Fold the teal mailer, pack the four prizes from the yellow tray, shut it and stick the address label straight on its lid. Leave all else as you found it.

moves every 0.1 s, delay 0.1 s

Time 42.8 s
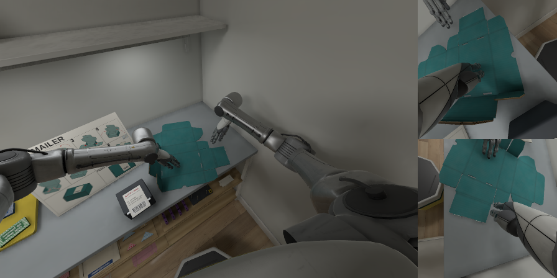C548 R532662397553585496415553507038t530605601i528652609m505666610r481657605e576612330 L439672348463589472429454446037t530395601i528348608m505336612r481343605e384580292 E481548

R497513490499510497500
R495518492499507497500
R493517496499503497500
R491510498
R490503499m500501498
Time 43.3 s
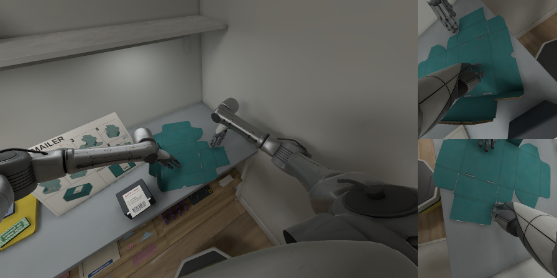C548 R529669393556582489420557516038t530605601i528652609m505666610r481657605e572615328 L439672348463589472429454446037t530395601i528348608m505336611r481343605e384580292 E481548

R490502498m500501498
R493504498500500502500 Lm493506506
R500509498501499509500
R505515497503499515500 Lm494505506
R507516498503499518500m503506494
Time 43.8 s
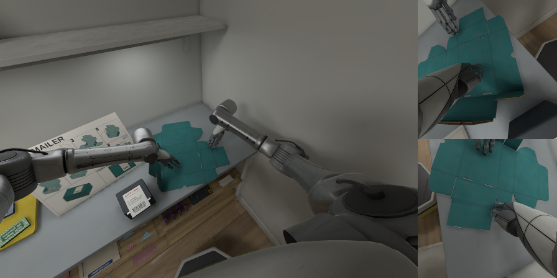C548 R527671392548587491415549518036t530605601i528652609m502661615r481657605e576618324 L439672348463589472429454446037t530395601i528348608m505336611r481343605e384580292 E481548

R506516498503499519500m504507493 Lm494504504
R504514499503499519500m505508492 Lm494504504
R501510499503499517500m505507492 Lm494503503
R496502498502499513500m506506493
R492494497502499509500m506507492 Lm494503503
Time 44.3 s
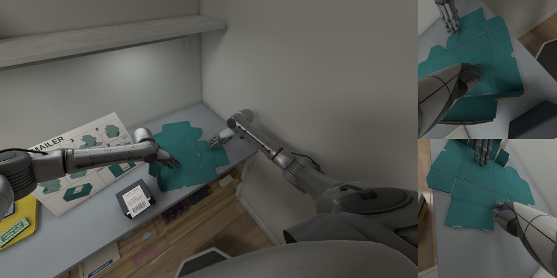C548 R528678392520598496404521520036t530605601i528652609m502661615r481657605e584623316 L439672348463588472430453446038t530395601i528348608m504335611r481343605e383580292 E481548

R488487497501498506500m507509490
R483484496500498502500m508510488 Lm494503503
R480482497500499499500m504508490
R477484496499499496500m501505492 Lm495503503
R473487495498499493500m500504495
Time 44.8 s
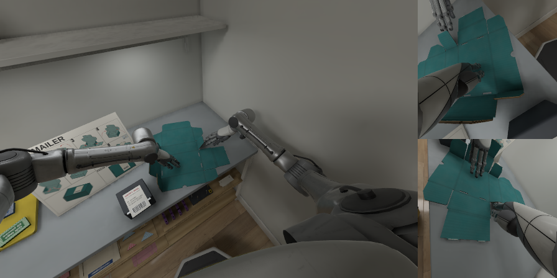C548 R521671390513599498403514520040t530605601i528652609m509669605r481657605e583624316 L439672348463588472430453446038t530395601i528348608m504334610r481343605e384580292 E481548

R469491494498499490500m499503495
R467498493498500489500m499500500
R469504494498500490500m498500500
R476511496498500493500m497497504
R482516497499500496500m497497504
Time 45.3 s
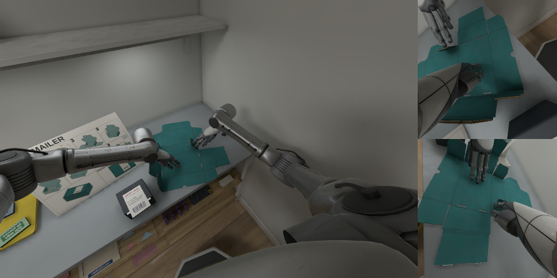C548 R507669387529595494406530519041t530605601i528652609m508671602r481657605e572622322 L439672348463588472430453446038t530395601i528348608m504334610r481343605e384580292 E481548

R488519498500500498500m498496505
R495511499500500498500m499497504
R507489502499500496500m499499501
R518473505499500495500m499499501
R524469508499500494500m500499502 Lm495504504
